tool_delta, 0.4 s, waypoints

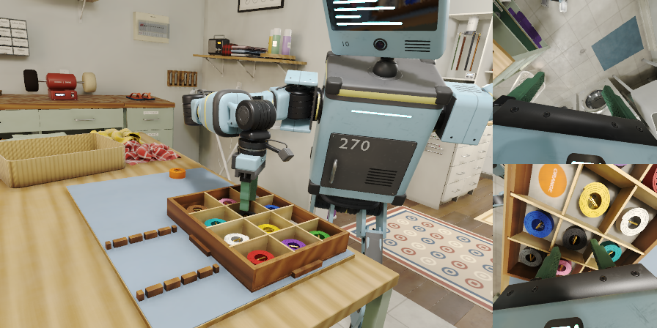R 30 318 750, 0 100 0, -27 0 -96, 58. L 705 55 672, 0 100 0, 99 0 -17, 110. Base. Camera 1278, 2 29 96, 100 -8 0

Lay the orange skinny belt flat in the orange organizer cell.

R433446470500500499500 L500500500 B500500500
